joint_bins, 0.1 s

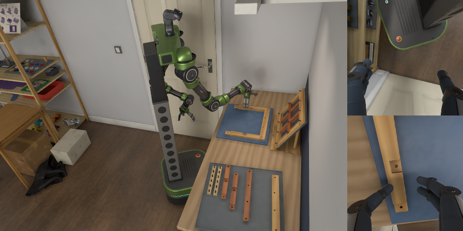R joints -23 23 75 22 -64 141, 605 34 860, 1 -3 -100, -54 -84 2, 46, tips 0 -32 145, 12 31 147, -12 31 147. L joints -24 -41 103 1 -98 1, 90 216 684, 7 -3 -100, -92 39 -7, 126, tips 0 75 145, 12 -74 147, -12 -74 147. Torso joints 670. Base. Camera -122 -1704 2205, 4 80 -60, 98 -15 -13

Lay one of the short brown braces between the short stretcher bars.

134 115 146 126 125 132 97 128 128 128 128 128 128 128 128 128 128 128 128 128 128 128 255 128 128 128 128 128 128 128 128 128 128 128 128 128
